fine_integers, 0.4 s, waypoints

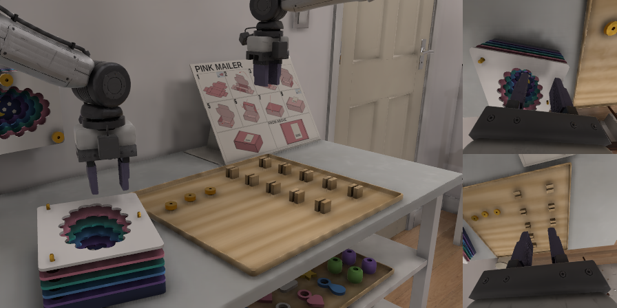R 67 -281 246, 0 0 -100, -21 -98 -1, 30. L 98 192 118, 0 0 -100, -53 -85 0, 40. Base. Camera -508 675 400, 55 -78 -29, -81 -58 0
6710,-28066,24573,-31199,3257,-58,2979,9803,19169,11805,-30178,8674,27,3985,0,0,0

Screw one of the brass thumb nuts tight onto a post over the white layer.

6677,-28089,24583,-31192,3257,-40,2979,10893,4278,6075,-30187,8683,39,3985,-1,-8,-2
